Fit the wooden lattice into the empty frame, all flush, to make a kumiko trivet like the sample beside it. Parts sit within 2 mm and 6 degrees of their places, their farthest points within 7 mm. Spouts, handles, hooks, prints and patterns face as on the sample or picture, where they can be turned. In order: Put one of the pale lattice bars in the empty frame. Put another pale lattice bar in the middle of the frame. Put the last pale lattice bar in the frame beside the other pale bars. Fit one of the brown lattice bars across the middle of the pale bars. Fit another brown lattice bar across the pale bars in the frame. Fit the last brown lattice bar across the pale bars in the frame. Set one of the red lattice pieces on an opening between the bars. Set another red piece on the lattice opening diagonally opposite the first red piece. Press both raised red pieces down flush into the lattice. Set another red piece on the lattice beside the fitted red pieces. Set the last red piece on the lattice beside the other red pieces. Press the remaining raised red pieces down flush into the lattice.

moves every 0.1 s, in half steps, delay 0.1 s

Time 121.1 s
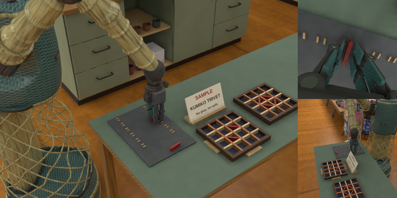C536 R498736544500600500557500418016e437580509

hold
hold
hold
R500484500e489496485
R502464500e477488481
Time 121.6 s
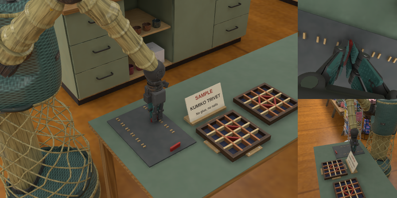C536 R498735544500600500557500418007e437580509

R507440497502496500500
R515424495502490500500
R531414490500484500500
R546412485500480500500
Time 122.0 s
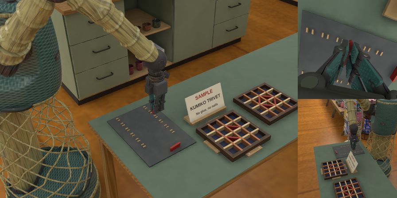C536 R501721543500600501561500421007e430576503

R561418480502478500500
R573428474504476499500e493524454
R584442468504474499500e508536459
R593458466502474498500e522542470
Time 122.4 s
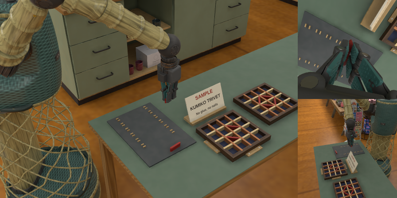C536 R515704538500600503574502432007e425577494

R598474467503474496500e537550479
R603488466503474496500e546556487
R601506463503474496500e555564493
R599522463503474496500
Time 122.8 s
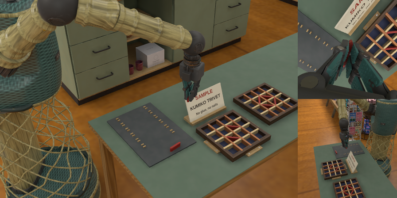C536 R536699530500600506586503448007e432588489

R597540466503474495500
R592556469503474495500
R579570473501474494500
R568582477501476494500
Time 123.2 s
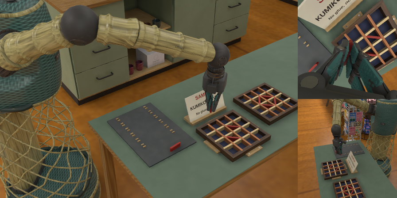C536 R556708523501600509594502466007e445604490

R553586482501480496500
R539584487501484496500e538574506
R524564495499488496500e524554501
R513540498498492498500e510532500
